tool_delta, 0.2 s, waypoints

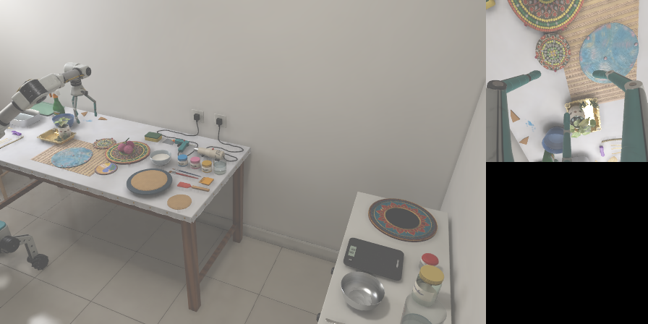R -946 1022 2160, 1 100 0, -91 1 -40, 122, tips 0 -68 200, 58 33 199, -58 33 199. Base. Camera 1160, 1 52 85, 100 -1 0

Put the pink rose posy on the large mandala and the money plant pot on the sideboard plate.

R453545497500500518501t500500500i500500500m500500500
